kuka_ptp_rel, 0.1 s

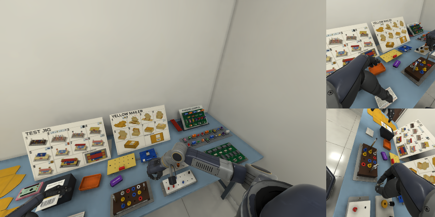R joints 60 54 -99 104 67 -57 -23, 414 -95 88, 0 0 -100, 42 91 0, 0, tips 15 36 124, 16 56 126, 7 44 65, -10 42 57, -22 41 52. L joints 100 38 -76 95 90 -77 -27, 412 303 147, 0 -56 -83, -94 29 -19, 96, tips 15 12 123, 21 -106 124, 4 -106 125, -13 -107 122, -28 -104 102. Torso joints 650. Base. Camera 117 -31 714, 80 -30 -53, -35 -94 0

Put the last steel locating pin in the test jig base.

R: PTP_REL {A1 -3.81, A2 0.90, A3 1.05, A4 -2.15, A5 2.58, A6 -0.27, A7 -2.85}
R: GRIP(0.2)
